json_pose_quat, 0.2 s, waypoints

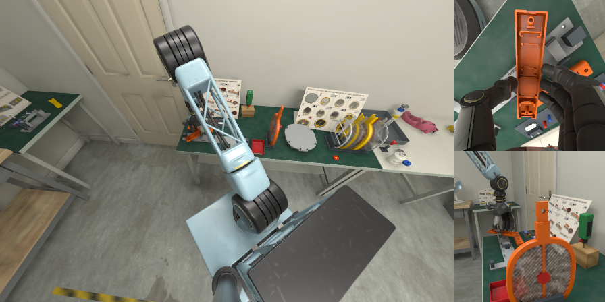R 742 -83 80, 1 1 -100, 100 9 1, 38, tips 0 -34 176, 30 28 177, 0 28 178, -30 28 178. Camera 0 163 912, 47 -32 -82, -55 -83 0
{"arm": {"position": [0.742, -0.083, 0.080], "rotation": [0.000, -0.675, -0.738, -0.004], "gripper": 0.038, "thumb": [0.000, -0.034, 0.176], "index": [0.030, 0.028, 0.177], "middle": [0.000, 0.028, 0.178], "ring": [-0.030, 0.028, 0.178]}}

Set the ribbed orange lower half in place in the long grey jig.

{"arm": {"position": [0.740, -0.086, 0.080], "rotation": [-0.001, -0.782, -0.624, -0.004], "gripper": 0.023, "thumb": [0.000, -0.013, 0.170], "index": [0.030, 0.015, 0.173], "middle": [0.000, 0.017, 0.175], "ring": [-0.030, 0.018, 0.175]}}
